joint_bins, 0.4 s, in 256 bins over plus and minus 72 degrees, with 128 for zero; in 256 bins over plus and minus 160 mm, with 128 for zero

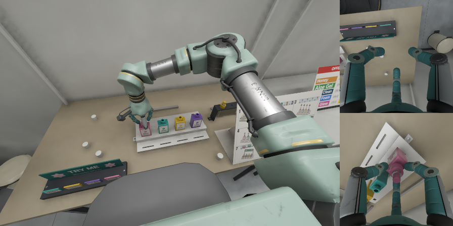R joints 103 7 -108 93 -104 87 -133, 469 33 953, 0 0 -100, 98 17 0, 40, tips 0 -28 147, 24 14 147, -24 14 146. L joints 120 83 -94 115 -134 146 90, 335 461 1099, -1 0 -100, -42 91 0, 58, tips 0 37 147, 32 -18 146, -33 -18 147. Torso joints 370. Base. Head -12 48. Camera 103 -13 1403, 66 -14 -74, -21 -98 0

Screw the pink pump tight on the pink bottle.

128 128 128 128 128 128 128 56 128 131 128 124 126 128 130 127 128 128 128 128 128 128 128 128 104 128 128 128 128 128 128 128 128 128 128 128 128 128 128 128
